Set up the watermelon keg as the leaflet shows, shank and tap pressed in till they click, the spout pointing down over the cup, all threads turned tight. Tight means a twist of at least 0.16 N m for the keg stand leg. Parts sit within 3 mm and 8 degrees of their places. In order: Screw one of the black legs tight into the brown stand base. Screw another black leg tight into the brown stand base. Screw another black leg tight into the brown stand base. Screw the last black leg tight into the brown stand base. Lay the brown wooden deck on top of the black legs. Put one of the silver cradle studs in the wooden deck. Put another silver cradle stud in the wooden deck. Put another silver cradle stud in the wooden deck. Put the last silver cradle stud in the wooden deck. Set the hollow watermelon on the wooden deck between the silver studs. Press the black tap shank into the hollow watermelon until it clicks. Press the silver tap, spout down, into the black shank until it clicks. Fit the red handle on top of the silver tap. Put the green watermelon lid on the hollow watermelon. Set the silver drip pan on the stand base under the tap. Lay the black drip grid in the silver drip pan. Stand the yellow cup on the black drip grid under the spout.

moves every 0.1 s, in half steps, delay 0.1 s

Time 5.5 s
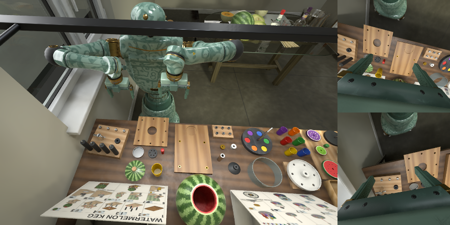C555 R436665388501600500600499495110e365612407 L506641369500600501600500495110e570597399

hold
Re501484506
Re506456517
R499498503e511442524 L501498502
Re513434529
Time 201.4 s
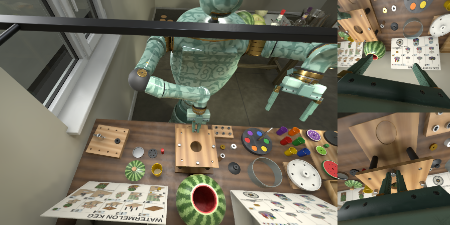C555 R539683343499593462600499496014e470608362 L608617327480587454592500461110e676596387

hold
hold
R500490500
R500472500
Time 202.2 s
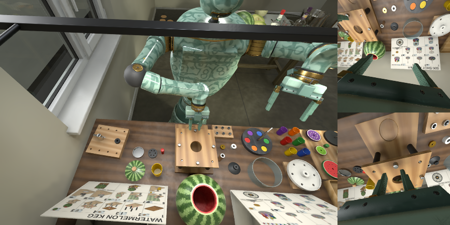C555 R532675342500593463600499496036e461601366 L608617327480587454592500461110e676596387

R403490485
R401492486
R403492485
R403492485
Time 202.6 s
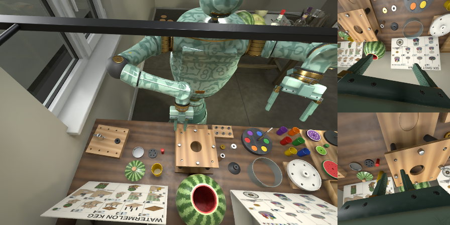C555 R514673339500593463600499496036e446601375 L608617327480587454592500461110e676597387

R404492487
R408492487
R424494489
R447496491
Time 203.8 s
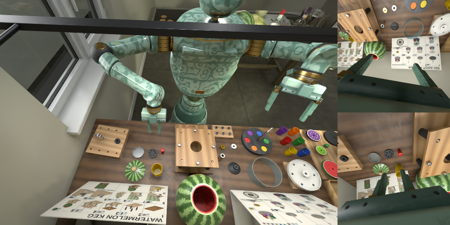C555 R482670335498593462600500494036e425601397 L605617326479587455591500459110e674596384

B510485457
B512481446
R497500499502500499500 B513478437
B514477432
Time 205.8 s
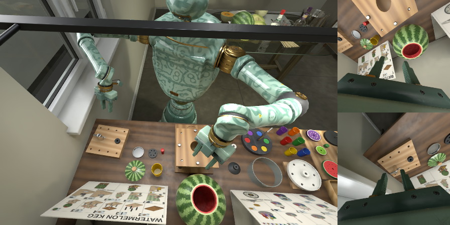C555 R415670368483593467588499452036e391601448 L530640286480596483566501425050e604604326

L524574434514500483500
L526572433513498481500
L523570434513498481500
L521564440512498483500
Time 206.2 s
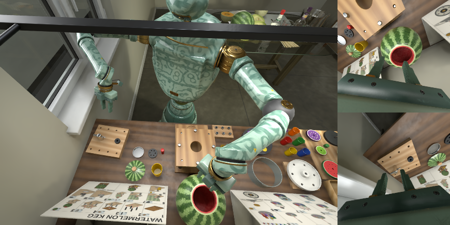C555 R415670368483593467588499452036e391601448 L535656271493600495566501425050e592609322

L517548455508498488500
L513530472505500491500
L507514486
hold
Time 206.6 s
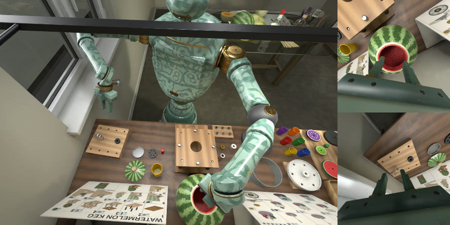C555 R415670368483593467588499452036e391601448 L538664264500600501567501426050e582612321

hold
hold
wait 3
L500496500
hold
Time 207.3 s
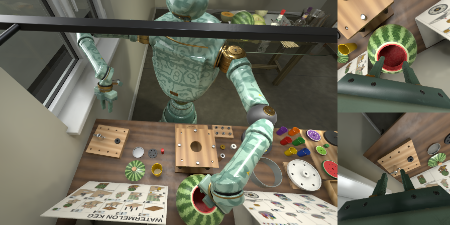C555 R415670368483593467588499452036e391601448 L538664264500600500567500426050e582612321

hold
hold
L496514500
L490530498
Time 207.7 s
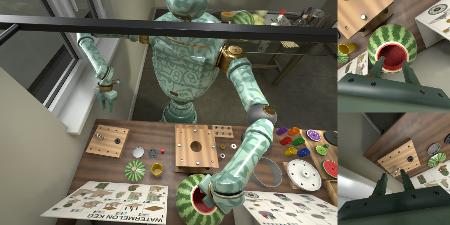C555 R415670368483593467588499452036e391601448 L538664264500600500567500426050e582612321

L492542497
L495546498501500502500
L498540501
L499528503500500500500
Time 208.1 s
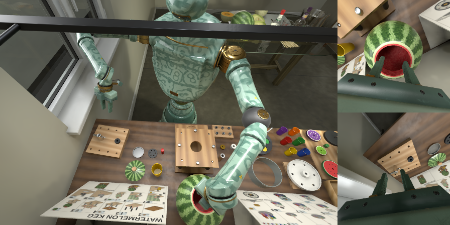C555 R415670368483593467588499452036e391601448 L536675263499600501567501426050e579617321

L501516502
L500504500500500500533
hold
hold
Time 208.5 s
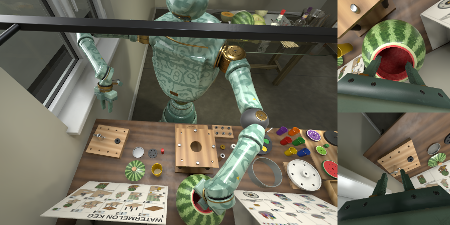C555 R415670368483593467588499452036e391601448 L536677263500600501567501426070e579618321

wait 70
L501482502
L501464502
L502432504
L502398508
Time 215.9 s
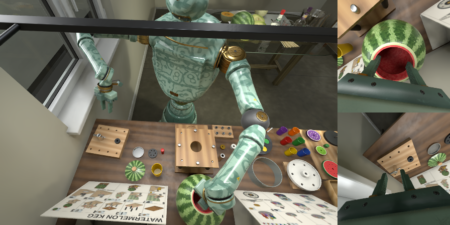C555 R415671367483593468588500452036e391601448 L536675263500600502567501426070e580616321

L503378516
L505372520
L506372523
L507374534495500503500e529432506
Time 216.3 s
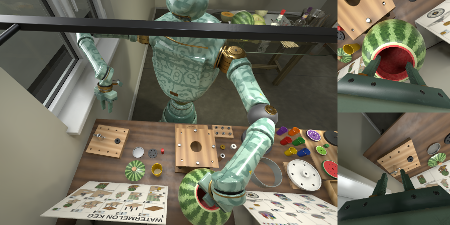C555 R415671367483593468588499452036e391601448 L538654266501600502567501426070e584606321

L505382553
L503392569496500500500
L500410586
L496428597
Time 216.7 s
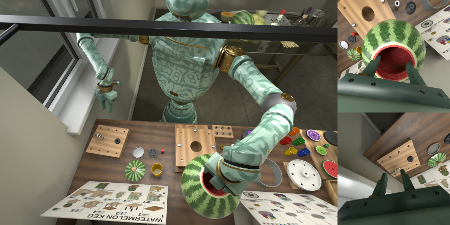C555 R415671367483593468588499452036e391601448 L540635278502600501568500427070e594594324

L494446606497502503500
L493458609
L491480610
L490498606
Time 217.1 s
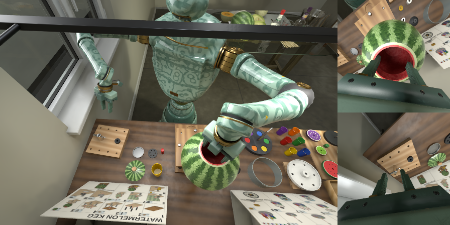C555 R416671367483593467588499452036e391601448 L539629301502600501568499427070e604590329

L492510592
L495512575
L496508553
L496498535
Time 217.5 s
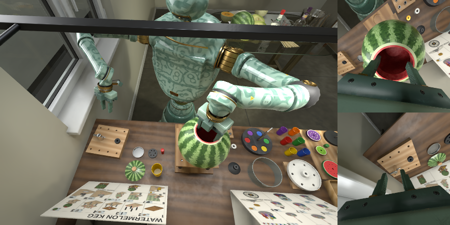C555 R415671367483593467588499452036e391601448 L538636319501600500568500427070e608592330

L498488519
hold
hold
hold
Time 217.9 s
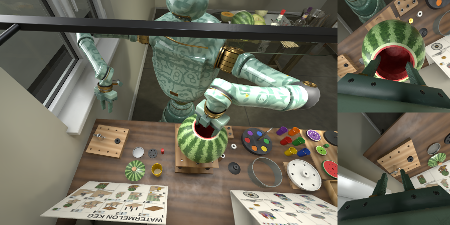C555 R415671367483593467588499452036e391601448 L538637322501600501567500426070e608593330

hold
hold
hold
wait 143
L497490508498502501500
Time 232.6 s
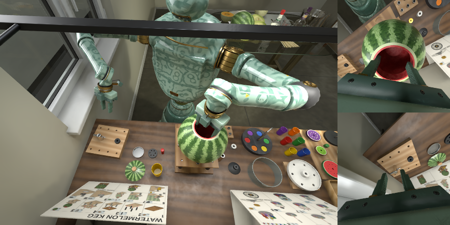C555 R415671367483593467588499452036e391601448 L538637322501600501567500426070e608593330

L494498511498506501500
L495502513498506501500
L499500512
L502500508500500500500
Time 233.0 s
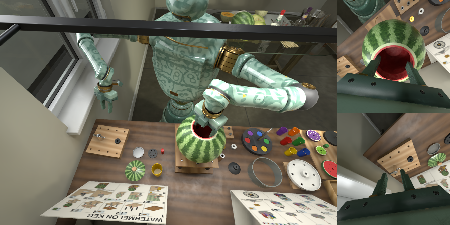C555 R415671367483593468588499452036e391601448 L537641323500600499565500424070e608595330

L501498506
L501496502
L501494502
L502492504
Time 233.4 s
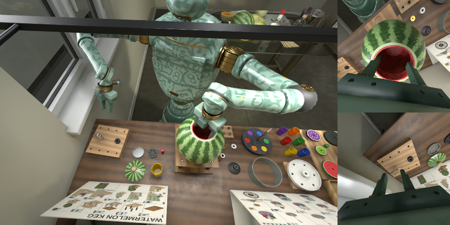C555 R415671367483593467588499452036e391601448 L537643323499600500565500424070e609596330

L503496505
L503498505
L503502505
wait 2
L503502505
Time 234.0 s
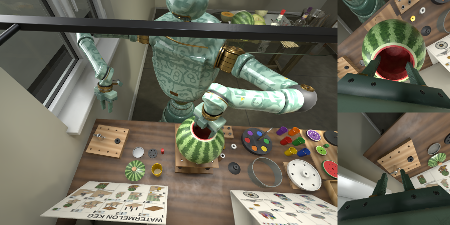C555 R415671368483593467588499452036e391601448 L537643323499600500565500424070e609596330

hold
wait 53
L503494505
L501488506
L501480506
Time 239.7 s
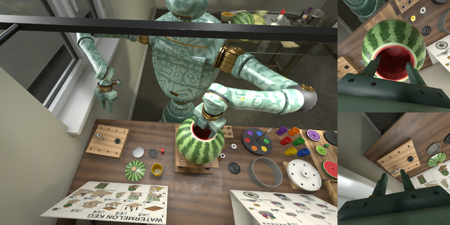C555 R415671367483593467588499452036e391601448 L537643323499600500565500424070e609596330

L502474508
hold
L501482506
L500488504
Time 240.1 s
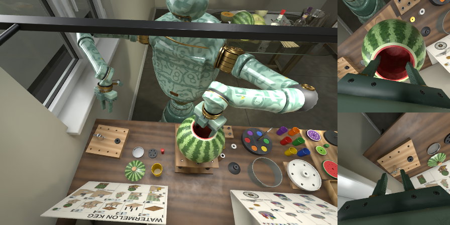C555 R415670368483593467588499452036e391601448 L537642324500600500565500424070e609595330

L500492504
L502494504
L502494504
L502498504
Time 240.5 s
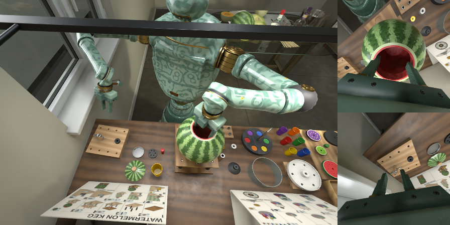C555 R415670368483593467588499452036e391601448 L537643324499600500565500424070e609596330

L502502504
hold
hold
hold
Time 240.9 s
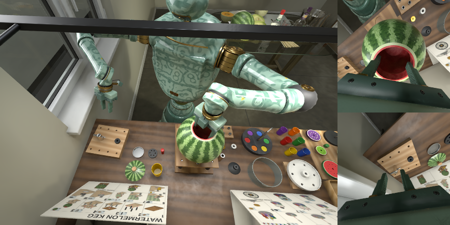C555 R415671368483593467588499452036e391601448 L537643324499600500565501424070e609596330

hold
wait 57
L503502505499500498490
L503502505499500498490
L502502504499500498490
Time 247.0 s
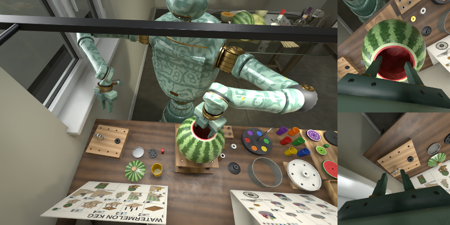C555 R415670368483593467588499452036e391601448 L537643324499600500565501424060e609596330

L501502502499500498490
hold
hold
R500500500500508500514 L501494502
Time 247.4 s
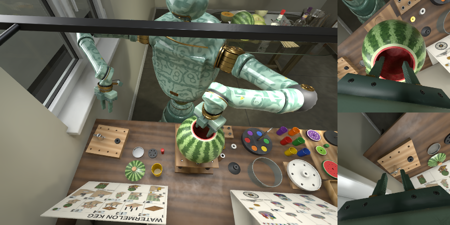C555 R415670368483593467588499452036e391601448 L537644324500600499565500424050e609596330

R501502497501520497500 L501482502
R501506493501538497500 L500470500
R499510489503556497500 L500460500
R499512487503566497500 L501460502
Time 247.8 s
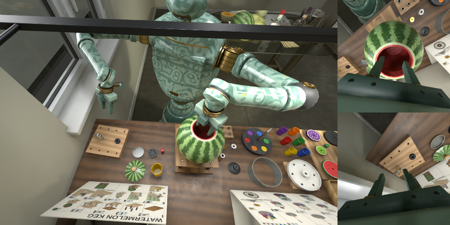C555 R415672366477594474571498429050e392601441 L537638324500600499565500424050e609593330

R501514488503570497500 L501470502
R502512490502572495500 L500482500
R504512489502572495500 L500492500
R503514488502570495500
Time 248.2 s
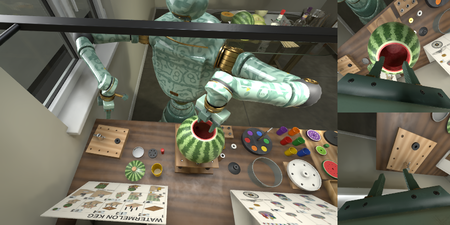C555 R416675364471595492523498403050e396603429 L537633324500600499565500424050e608591331

R505514487500570496500
R506514489498572496500
R508512488497572495500
R507512486496570495500
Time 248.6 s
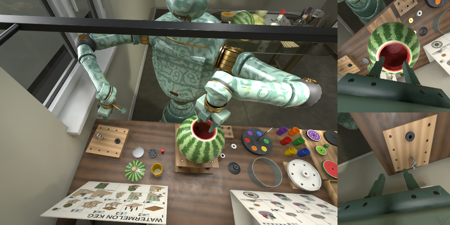C555 R417679361475597507467499405050e399608420 L537633324500600499565500424050e608591331

R507514486496570495500
R507514486496570495500
R508514485494570496500
R508514483494570496500
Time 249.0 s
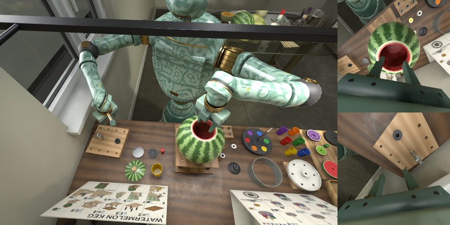C555 R419682357486598515423499437050e402613416 L537633324500600499565500424050e608591331

R508512483494570496500
R508512483493572499500
R509514481492572502500
R509514481492570502500
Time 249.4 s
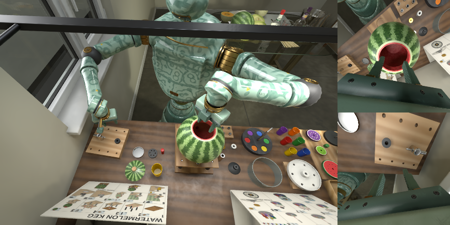C555 R421685353496599516401499487050e404619414 L537633324500600499565500424050e608591331

R507514481492570502500
R507512481492570502500
R508512479490570502500
R506514480490572502500e506536504
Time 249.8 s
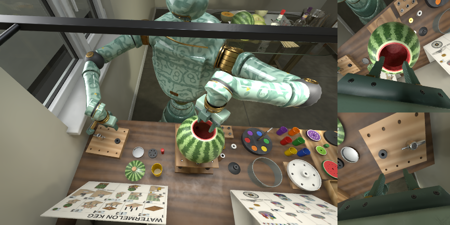C555 R422688349503599511409498541050e405625413 L537633324500600499565500424050e608591331

R507514481493572503500
R504514480494572505500
R504512480494570505500
R504512480494570507500
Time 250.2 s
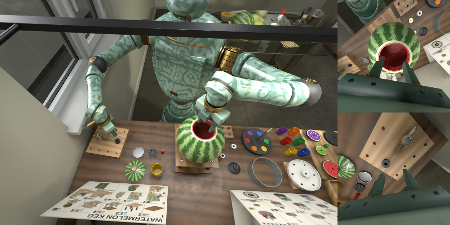C555 R423691344505600505444499583050e407631413 L537633324500600499565500424050e608591331

R504512480496572506500
R505514482496570506500e513512490
R503512483496568506500e511506490
R502510486496558506500e508502490
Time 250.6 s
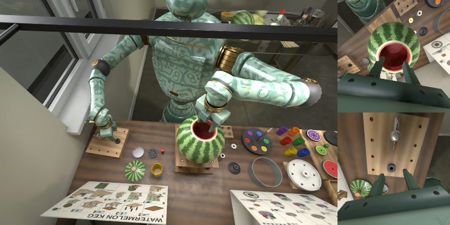C555 R424694340502600501495499600050e410634411 L537633324500600499565500424050e608591331

R501506488497542503500e506498493
R501502493496524502500
R501500497498510501500
R501500502
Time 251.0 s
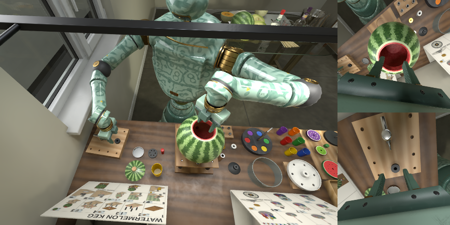C555 R424696338500600499517501599050e411635410 L537633324500600499565500424050e608591331

hold
hold
hold
R502514504
R503530505
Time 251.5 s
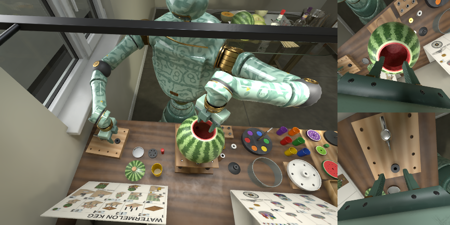C555 R425697339500600499517501599050e411635410 L537633324500600499565500424050e608591331

R504542505501500497500
R503548503
R502542504
R501528502
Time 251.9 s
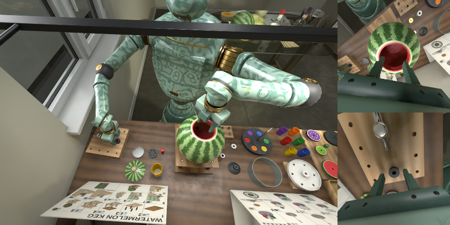C555 R425707339501600500517500599050e414640410 L537633324500600499565500424050e608591331

R501514502
hold
hold
R500498500500500500467
hold
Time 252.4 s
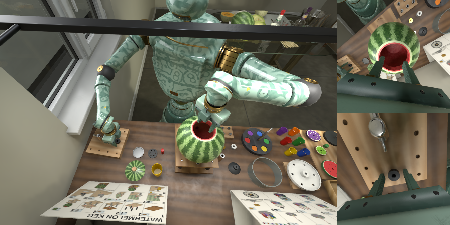C555 R425709339501600500517500599050e414641410 L537633324500600499565500424050e608591331

hold
hold
hold
hold
R500488500
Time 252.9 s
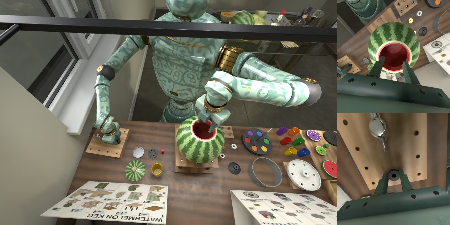C555 R425709339501600500517500599031e414641410 L537633324500600499565500424050e608591331

R500472500
R501458502
R501452502
R498460501
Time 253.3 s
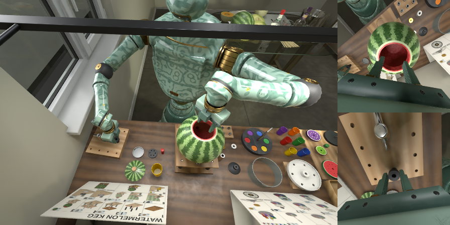C555 R425700339501600500517500599031e412637411 L537633324500600499565500424050e608591331

R499472503
R501484502
hold
hold
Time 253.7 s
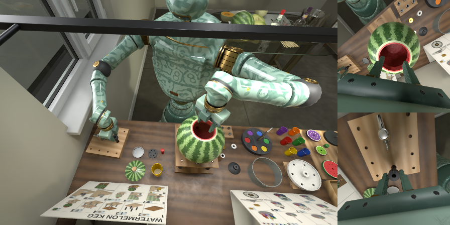C555 R425696339501600500517500599031e411635411 L537633324500600499565500424050e608591331

hold
B499501500
B496503499
B492506497
B487510495
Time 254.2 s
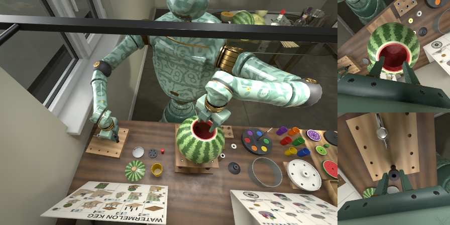C555 R427697341501600500517500598031e413635412 L538633325500600500565500424050e610591331

B483513494
B479516493
B475519492
B472522491
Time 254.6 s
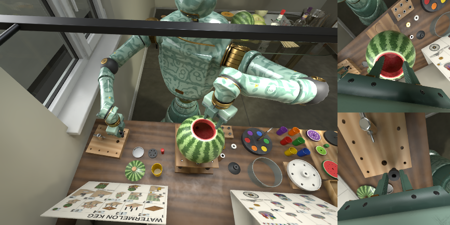C555 R435697347501600500520500598031e423635419 L547633329500600500563500422050e618591334

B468524489
B465526488
B463529488
B461530487
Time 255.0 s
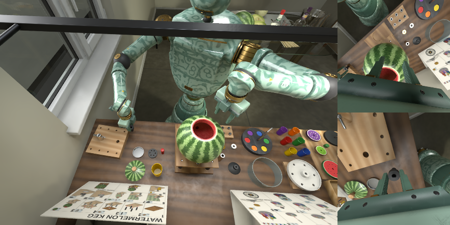C555 R450697358501600500523500597031e440635430 L560633336500600499560500420050e632591338

B459531486
B457533486
B457534486
B457534486
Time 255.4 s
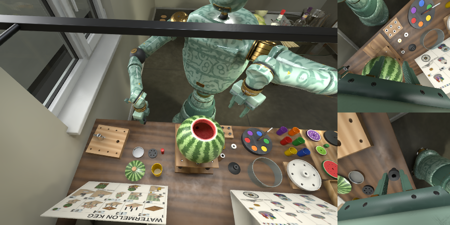C555 R468696371501600500527500596031e461635443 L578633344500600499557500418050e649591343

B456533485
B457533485
B458533486
B459531487
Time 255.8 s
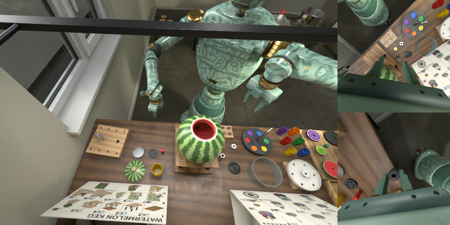C555 R487696383501600500532500595031e484635455 L596633351500600499553500415050e667591347

B461530487
R498500501 B463528488
B466526489
B469524489
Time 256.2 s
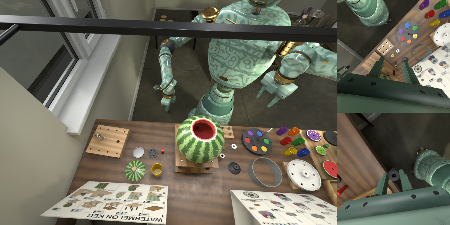C555 R504696392501600500535500594031e504635465 L612633357500600499550500413050e683591350

B472521490
B476518492
B480516494
B484513495
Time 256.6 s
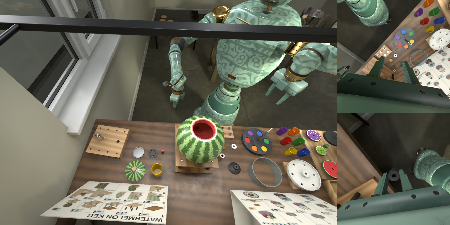C555 R516696399501600500537500593031e517635471 L622633360500600499548500412050e693591351

B488509496
B492505497
hold
hold
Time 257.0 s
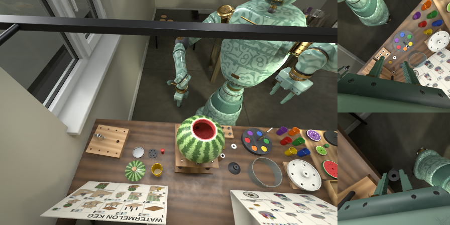C555 R520696401501600500538500592031e521635473 L626633361500600499547500412050e696591352

hold
hold
hold
hold
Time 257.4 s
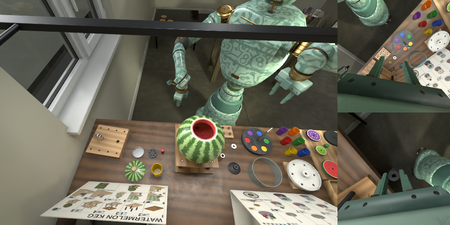C555 R519697401501600500538500592031e521635473 L626633361500600499547500412050e696591352

hold
hold
hold
R507494492494508492500 L481498493497498503540
R514490483485516483500 L457498483493496510540
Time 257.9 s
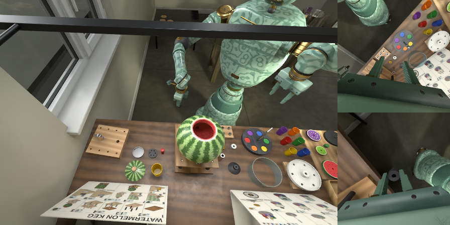C555 R520696400502600499539500592031e521636473 L625633361499600499547500412050e695591351

R522486472477524473500 L431498470489496514540
R531480462469532466500 L410496462487494519500
R533476458466538461500 L398496457486492522500
R533474456464538460500 L398494455484492523500
